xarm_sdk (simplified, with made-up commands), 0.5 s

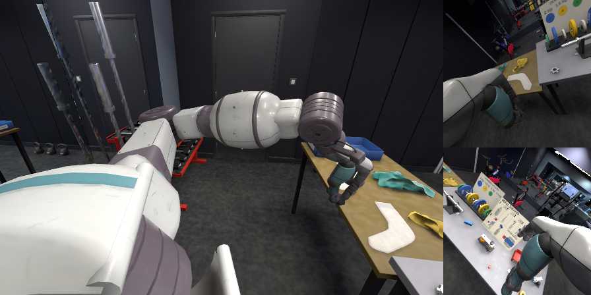R 479 -459 1271, 0 1 -100, 100 -1 0, 119, tips 21 -14 152, 30 130 154, 6 130 155. L 548 443 1063, 0 5 -100, -99 -15 -1, 9, tips 22 -37 153, 23 -78 155, 9 -56 78. Base. Head 80 25. Camera 159 91 1399, 16 89 -42, 98 -17 0
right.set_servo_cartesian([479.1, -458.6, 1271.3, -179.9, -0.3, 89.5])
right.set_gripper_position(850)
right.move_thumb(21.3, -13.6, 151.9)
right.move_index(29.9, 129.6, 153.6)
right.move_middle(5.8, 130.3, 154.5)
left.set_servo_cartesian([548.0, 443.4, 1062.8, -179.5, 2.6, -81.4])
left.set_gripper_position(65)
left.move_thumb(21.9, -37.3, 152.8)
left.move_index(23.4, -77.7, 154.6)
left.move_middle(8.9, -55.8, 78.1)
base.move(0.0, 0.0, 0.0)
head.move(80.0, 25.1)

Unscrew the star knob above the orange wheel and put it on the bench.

right.set_servo_cartesian([479.5, -458.6, 1271.1, -179.9, -0.3, 89.5])
right.move_thumb(21.2, -13.5, 151.9)
right.move_index(30.0, 129.5, 153.6)
left.set_servo_cartesian([530.3, 429.8, 1077.9, -179.9, 1.0, -83.6])
left.set_gripper_position(0)
left.move_thumb(24.8, -54.2, 147.8)
left.move_index(26.4, -60.6, 149.5)
base.move(0.1, 0.0, 0.0)
